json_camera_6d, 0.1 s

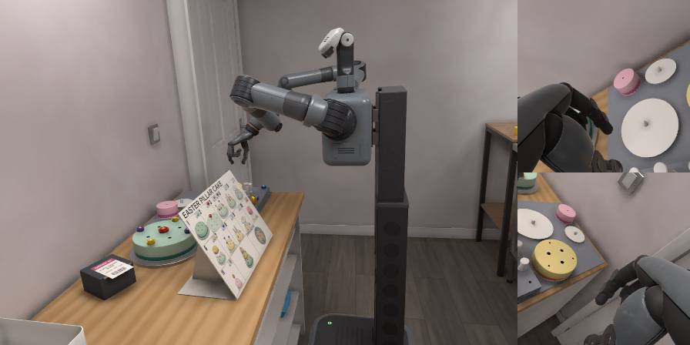R 55 -247 2026, 9 95 29, -98 13 -15, 22, tips 17 20 124, 26 73 125, 6 43 75, -13 40 67. L -91 -50 1699, 0 98 19, 99 -2 12, 19, tips 17 -22 124, 26 -70 125, 6 -44 75, -13 -40 67. Base. Camera 671, -8 -95 -29
{"right": {"position": [0.055, -0.247, 2.026], "rotation": [0.184, 0.268, -0.946, -0.979, 0.134, -0.153], "gripper": 0.022, "thumb": [0.017, 0.020, 0.124], "index": [0.026, 0.073, 0.125], "middle": [0.006, 0.043, 0.075], "ring": [-0.013, 0.040, 0.067]}, "left": {"position": [-0.091, -0.050, 1.699], "rotation": [-0.122, -0.187, 0.975, 0.993, -0.023, 0.120], "gripper": 0.019, "thumb": [0.017, -0.022, 0.124], "index": [0.026, -0.070, 0.125], "middle": [0.006, -0.044, 0.075], "ring": [-0.013, -0.040, 0.067]}, "base": [0.000, 0.000, 0.000]}

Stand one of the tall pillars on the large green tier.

{"right": {"position": [0.055, -0.247, 2.026], "rotation": [0.185, 0.268, -0.946, -0.979, 0.133, -0.153], "gripper": 0.023, "thumb": [0.017, 0.019, 0.124], "index": [0.026, 0.073, 0.125], "middle": [0.006, 0.044, 0.074], "ring": [-0.013, 0.040, 0.066]}, "left": {"position": [-0.087, -0.020, 1.711], "rotation": [-0.293, -0.188, 0.937, 0.956, -0.074, 0.284], "gripper": 0.020, "thumb": [0.017, -0.021, 0.124], "index": [0.026, -0.072, 0.125], "middle": [0.006, -0.044, 0.075], "ring": [-0.013, -0.040, 0.067]}, "base": [0.000, 0.000, 0.000]}
